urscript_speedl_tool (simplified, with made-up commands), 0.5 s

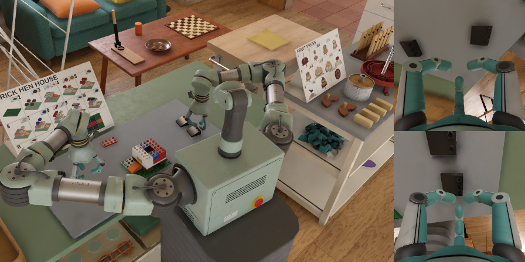R 70 1069 1277, 0 100 0, 100 0 1, 17, tips 0 -16 132, 14 8 132, -14 8 132. L -338 1015 924, 0 100 0, 98 0 17, 32, tips 0 24 133, 21 -12 133, -21 -12 132. Base. Camera 1965, 4 65 76, 100 -6 0

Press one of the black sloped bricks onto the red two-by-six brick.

right: speedl(in_tool([0.000, 0.000, 0.034, 0.00, 0.00, -0.02]), a=5)
right: rq_move(225)
right: set_thumb([0.000, 0.000, 0.000])
right: set_index([0.000, 0.000, 0.000])
right: set_middle([0.000, 0.000, 0.000])
left: speedl(in_tool([0.000, 0.000, 0.000, 0.00, 0.00, 0.00]), a=5)
left: rq_move(197)
left: set_thumb([0.000, 0.000, 0.000])
left: set_index([0.000, 0.000, 0.000])
left: set_middle([0.000, 0.000, 0.000])
set_base([0.000, 0.000, 0.000])
